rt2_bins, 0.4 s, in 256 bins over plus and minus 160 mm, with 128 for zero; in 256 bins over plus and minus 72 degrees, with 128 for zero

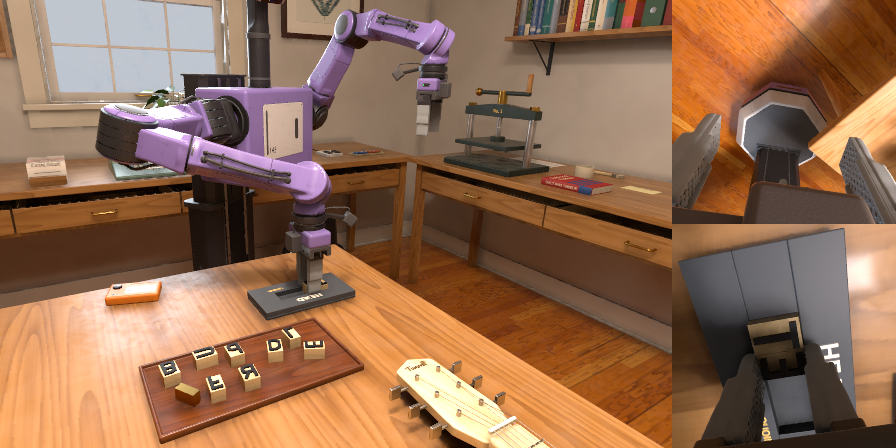R 405 -341 34, 0 0 -100, 85 -53 0, 33. L 519 70 320, 0 0 -100, 0 -100 0, 94. Base. Camera 829 -1079 444, -42 85 -31, 89 45 2

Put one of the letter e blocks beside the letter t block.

0 128 128 128 128 128 128 125 128 128 128 128 128 128 0 128 128 128
